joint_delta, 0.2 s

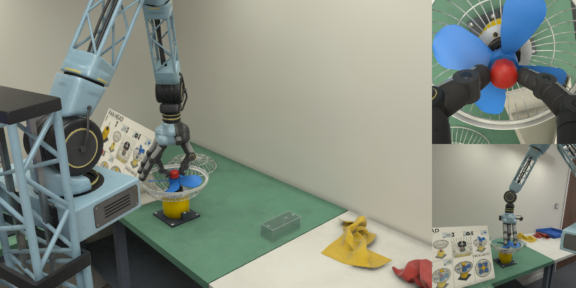R joints 6 29 17 130 -21 23 -110, 541 81 176, 0 0 -100, -75 66 0, 27, tips 0 -27 176, 30 109 169, 0 24 178, -30 109 169. Torso joints 604. Base. Camera -569 -858 807, 77 53 -35, 56 -83 -2

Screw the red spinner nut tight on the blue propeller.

R444493437500576490691485t500516495i500492505m500477491r500492505
